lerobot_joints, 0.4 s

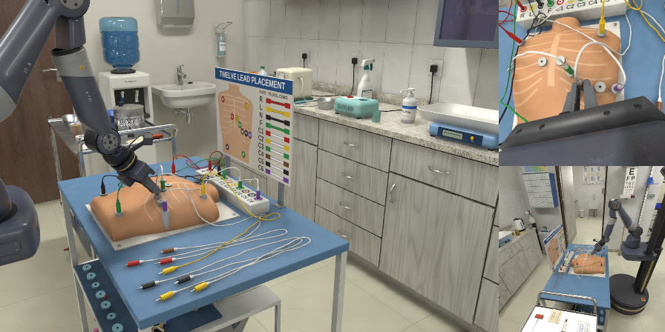R joints -14 48 118 -1 -24 1, 491 110 110, 60 15 -79, 24 -97 0, 10. Torso joints 577. Base. Camera 110 -986 563, 51 80 -32, 84 -54 -1
{"j1.pos": -14.1, "j2.pos": 48.0, "j3.pos": 117.6, "j4.pos": -0.6, "j5.pos": -23.8, "j6.pos": 0.7, "grip.pos": 9, "t1.pos": 577.3, "forward.pos": 0.0, "left.pos": 0.0, "turn_left.pos": 0.0}

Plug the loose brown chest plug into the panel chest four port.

{"j1.pos": -14.1, "j2.pos": 47.8, "j3.pos": 117.6, "j4.pos": -0.5, "j5.pos": -23.6, "j6.pos": 0.6, "grip.pos": 19, "t1.pos": 577.5, "forward.pos": -0.1, "left.pos": 0.2, "turn_left.pos": 0.0}
